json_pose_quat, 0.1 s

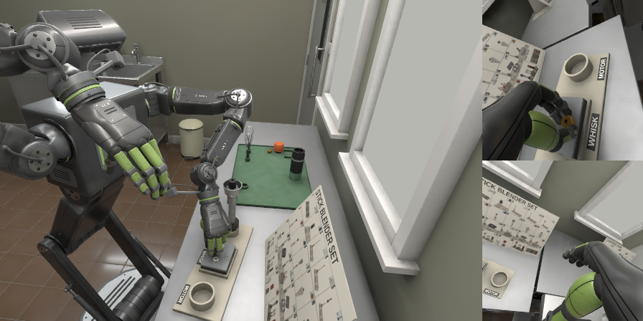R 392 -244 443, 0 0 -100, 100 0 0, 96, tips 15 -12 123, 21 106 124, 4 106 125, -13 107 122, -28 104 102. L 415 -27 62, 0 0 -100, -73 69 0, 12, tips 23 -33 124, 25 -63 126, 5 -58 124, -10 -43 56, -22 -42 51. Base. Camera 709 -551 721, -32 80 -51, 92 39 3
{"right": {"position": [0.392, -0.244, 0.443], "rotation": [0.001, -0.707, -0.707, 0.000], "gripper": 0.096, "thumb": [0.015, -0.012, 0.123], "index": [0.021, 0.106, 0.124], "middle": [0.004, 0.106, 0.125], "ring": [-0.013, 0.107, 0.122], "little": [-0.028, 0.104, 0.102]}, "left": {"position": [0.415, -0.027, 0.062], "rotation": [0.001, -0.395, 0.919, 0.002], "gripper": 0.012, "thumb": [0.023, -0.033, 0.124], "index": [0.025, -0.063, 0.126], "middle": [0.005, -0.058, 0.124], "ring": [-0.010, -0.043, 0.056], "little": [-0.022, -0.042, 0.051]}, "base": [0.000, 0.000, 0.000]}

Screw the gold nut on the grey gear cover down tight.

{"right": {"position": [0.392, -0.245, 0.443]}, "left": {"position": [0.414, -0.029, 0.063], "rotation": [0.000, -0.393, 0.919, 0.001], "gripper": 0.020, "thumb": [0.023, -0.028, 0.124], "index": [0.024, -0.068, 0.126], "middle": [0.005, -0.063, 0.124], "ring": [-0.010, -0.044, 0.056], "little": [-0.022, -0.041, 0.051]}}
